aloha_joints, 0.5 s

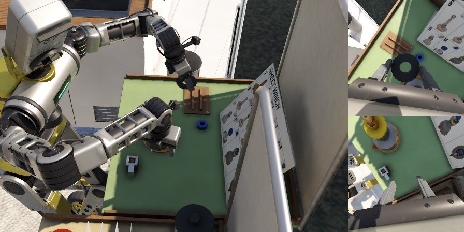R joints 122 29 -111 96 -59 74 -27, 442 -70 183, 1 17 -98, 100 -6 0, 56. L joints 80 51 -59 115 -108 115 88, 446 257 175, 29 19 -94, 56 -83 0, 73. Torso joints 405. Base. Camera 637 -815 1184, -14 66 -74, 97 25 3
[1.392, 0.892, -1.023, 2.010, -1.887, 1.999, 1.531, 0.66, 2.121, 0.498, -1.937, 1.679, -1.025, 1.290, -0.468, 0.51, 0.405, 0.000, 0.000, 0.000]

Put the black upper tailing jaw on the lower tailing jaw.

[1.810, 0.662, -1.436, 2.037, -1.557, 1.951, 2.208, 0.57, 2.121, 0.499, -1.930, 1.678, -1.026, 1.295, -0.465, 0.51, 0.403, 0.000, 0.000, 0.000]
